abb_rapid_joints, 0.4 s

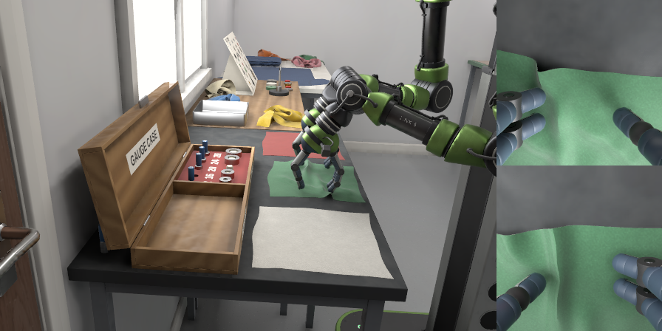R joints -34 -18 124 -22 -72 -146, 367 -78 24, 0 0 -100, -100 0 0, 55, tips 0 -37 145, 12 35 146, -12 36 147. L joints -32 -18 123 -21 -71 -148, 375 84 23, 0 1 -100, 100 0 0, 56, tips 0 37 145, 12 -36 147, -12 -36 146. Torso joints 678. Base. Camera 497 1101 464, 5 -93 -36, -100 -6 3
T_ROB_R: MoveAbsJ [-33.6,-18.2,123.8,-22.1,-71.9,-146.0], vmax, fine, tool0;
T_ROB_R: g_MoveTo 55.2;
T_ROB_R: Set_thumb [0.0,-36.6,145.3];
T_ROB_R: Set_index [11.5,35.5,146.4];
T_ROB_R: Set_middle [-11.5,36.0,146.6];
T_ROB_L: MoveAbsJ [-31.7,-17.5,123.1,-21.2,-71.4,-148.1], vmax, fine, tool0;
T_ROB_L: g_MoveTo 55.7;
T_ROB_L: Set_thumb [0.0,37.0,145.2];
T_ROB_L: Set_index [11.5,-35.9,147.1];
T_ROB_L: Set_middle [-11.5,-35.6,146.3];
Set_torso [678.3];
Set_base [0.0,0.0,0.0];

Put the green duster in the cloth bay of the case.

T_ROB_R: MoveAbsJ [-33.3,-18.4,122.9,-21.6,-70.6,-146.1], vmax, fine, tool0;
T_ROB_R: g_MoveTo 55.7;
T_ROB_R: Set_thumb [0.0,-36.9,145.3];
T_ROB_R: Set_index [11.5,35.2,146.6];
T_ROB_R: Set_middle [-11.5,36.1,147.3];
T_ROB_L: MoveAbsJ [-31.8,-17.7,122.4,-21.3,-70.6,-147.6], vmax, fine, tool0;
T_ROB_L: g_MoveTo 56.0;
T_ROB_L: Set_thumb [0.0,37.3,145.2];
T_ROB_L: Set_index [11.5,-36.1,147.1];
T_ROB_L: Set_middle [-11.5,-35.8,146.4];
Set_base [-0.1,0.2,0.0];
